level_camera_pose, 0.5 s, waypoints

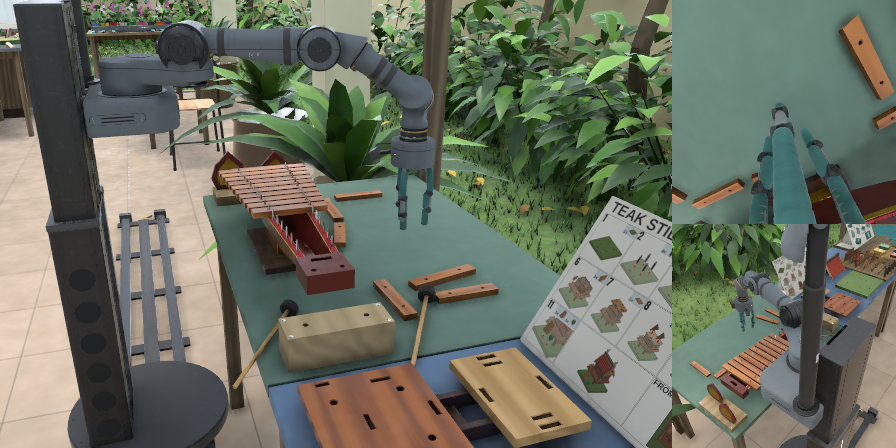R 178 542 1361, 0 100 0, 48 0 -88, 56. Base. Camera 614, 0 38 93, 100 0 0
R544635590500600500548500412056 B500500500

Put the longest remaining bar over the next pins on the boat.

B500468500
